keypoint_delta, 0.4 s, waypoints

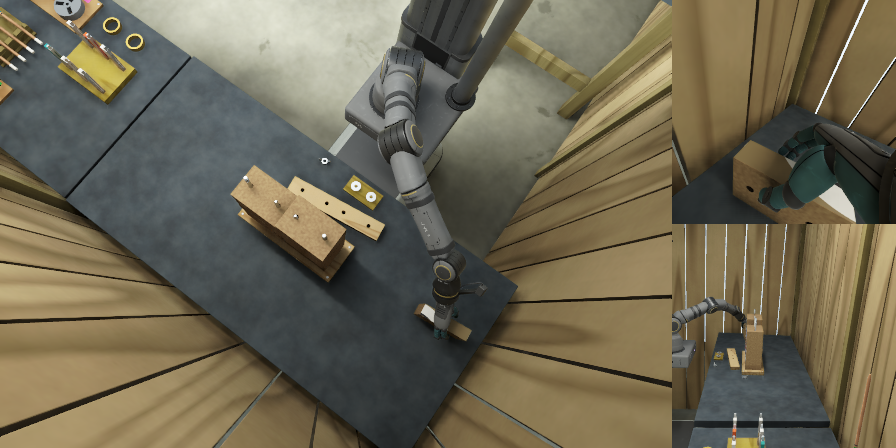R 313 1206 -41, 43 87 -25, -50 0 -86, 45, tips 12 10 105, 17 68 106, 3 68 105. Base. Camera 1296, 0 98 19, 100 0 0

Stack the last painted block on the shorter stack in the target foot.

R500506500494500489507500512t500506500i500491500m500492500 B500500500
